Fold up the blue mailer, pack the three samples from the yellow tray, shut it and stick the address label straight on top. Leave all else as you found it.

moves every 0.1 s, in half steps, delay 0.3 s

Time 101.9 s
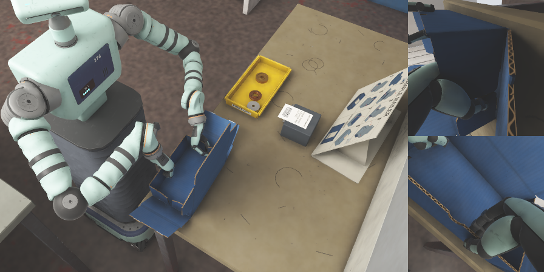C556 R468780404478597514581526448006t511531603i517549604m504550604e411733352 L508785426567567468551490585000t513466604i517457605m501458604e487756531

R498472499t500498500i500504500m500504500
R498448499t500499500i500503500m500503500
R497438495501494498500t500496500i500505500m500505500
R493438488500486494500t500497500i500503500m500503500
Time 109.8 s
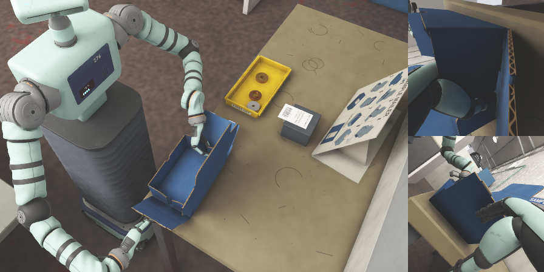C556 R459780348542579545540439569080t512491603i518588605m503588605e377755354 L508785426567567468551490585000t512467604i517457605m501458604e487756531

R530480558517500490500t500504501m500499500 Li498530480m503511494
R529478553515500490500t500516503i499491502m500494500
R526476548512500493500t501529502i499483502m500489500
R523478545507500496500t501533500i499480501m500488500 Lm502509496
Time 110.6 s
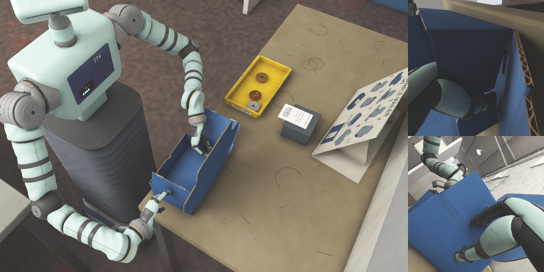C556 R472773371548567556534427559040t513518607i517566608m503575605e382764364 L508785426567567468551490585000t513467604i517457605m504459604e487756531

R510518517480500513500t498480502i501511500m500496501 Li498532479m500506497
R507522512477500515500t499483501i501518501m500508502 Lt502464475m500508495
R504520509483500510500t500484500i501523501m500516502
Rt500489500i501523501m500516501
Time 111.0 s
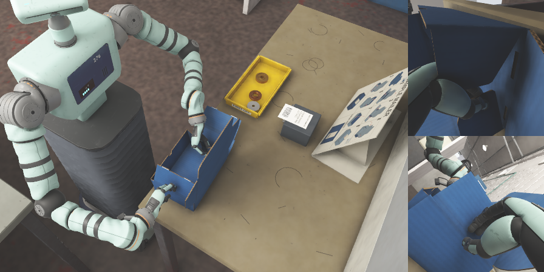C556 R476772377546573551536432564015t513527604i517553603m503557604e383764365 L509785426567567468551490586000t514465604i517456606m504458606e487756531

Ri501522500m500515500
Ri500520500m500513500
R504500507m500510499
Ri499515499
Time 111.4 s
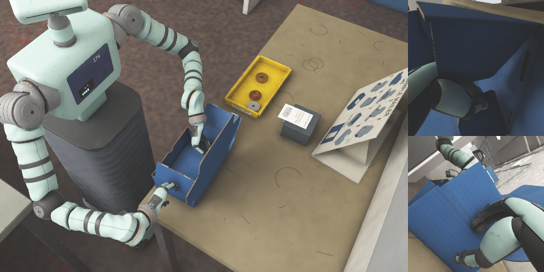C556 R476775378541580543540441570044t513509604i518566604m504565606e383763363 L509785426568567469550489586000t514466604i517456606m502460604e487756531

Ri499513499m499505500
R503502511496502501500t500501500i499504500m499499500
R504504532491506504500t500505500i499498500
R505506553484512504500t501512499i499493500m500497500
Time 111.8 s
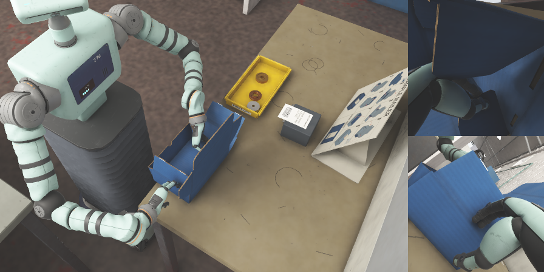C556 R476775378541580543540442570055t512507604i519574605m504575605e383763363 L509785426568567469550489586000t515466604i517456606m502461604e487756531

R504512563480516505500t501520497i499488499m501495500
R506516564476516506500t500499500i500504501m500500502 Lt504462476i498528483m502508494
R506524553469512506500i501509501m500505503
R508532539465510507500t499492501i501512503m501507504
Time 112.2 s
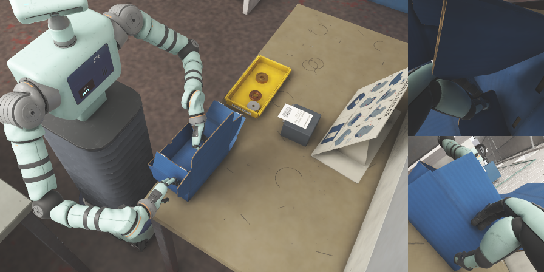C556 R476775382542583537544446572043t513511604i518565605m503569603e381765365 L509785426568567470550489586000t515467604i517456606m502461604e487756531

R509538527463508509500i502517504m501508505
R512542518463506509500t500501500i501513504m501507504e510512515 Lt501458473
R506500500502500501500t500503500i501513504m501507504 L506500502500500500500
Ri501513504m501506503
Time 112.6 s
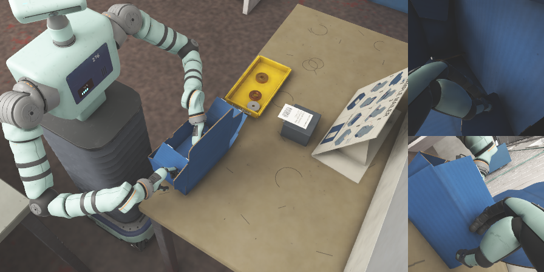C556 R475774390544588516553460575032t513512604i517553602m503560602e378766367 L509784427568567470550488586000t518471605i517458605m504464602e487755531

Rt500501500i501510502 L501500496t501460475m501506495
hold
Ri501510502m500504502
R503508503499500502500t500501500m500503502
